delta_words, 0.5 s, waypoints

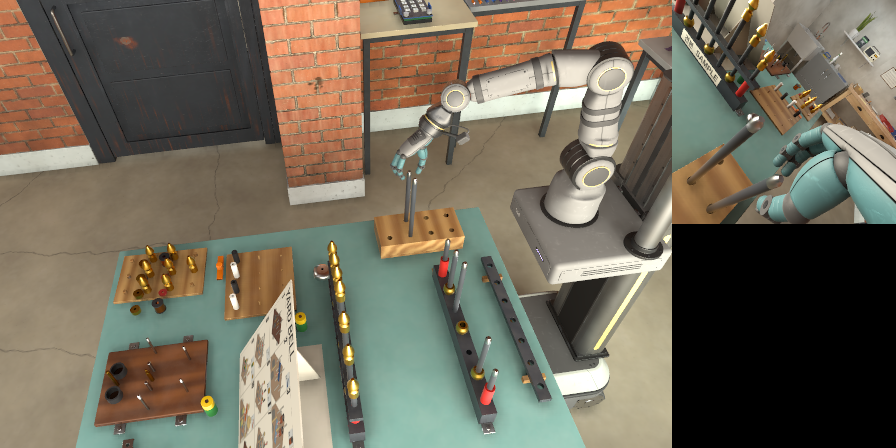R 140 846 960, 0 100 0, -96 0 -29, 32, tips 13 17 105, 20 61 105, 5 61 105. Base. Camera 1070, -4 73 68, 100 5 0

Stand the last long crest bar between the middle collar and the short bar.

R down 54 tipaway 0 close 1t500500500i500500500m500500500 B500500500
